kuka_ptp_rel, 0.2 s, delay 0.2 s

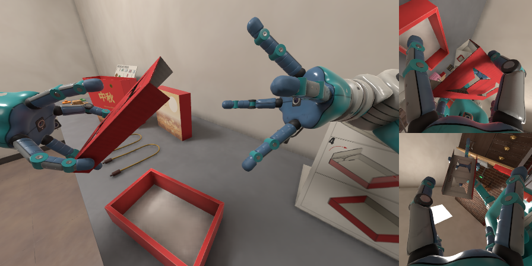R joints 6 27 -10 123 -71 62 55, 334 -97 269, 4 100 4, -92 2 39, 126, tips 0 -73 123, 92 0 112, 0 73 123, -92 0 113. L joints 47 71 -66 120 -43 26 4, 378 124 205, 8 -92 -39, 98 -1 21, 100, tips 0 59 123, 89 0 115, 0 -54 123, -89 0 114. Torso joints 557. Base. Head -8 29. Camera 166 -12 317, 86 -12 -49, -14 -99 0

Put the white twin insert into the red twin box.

R: PTP_REL {A1 -8.34, A2 4.45, A3 7.85, A4 5.02, A5 1.04, A6 -0.55, A7 5.33}
L: PTP_REL {A1 11.92, A2 -4.12, A3 -8.79, A4 -1.47, A5 -8.53, A6 5.63, A7 9.30}
L: GRIP(84.7)
L: SET_index({index_x 1.1, index_y 0.0, index_z 0.2})
SET_torso({t1 -1.1})
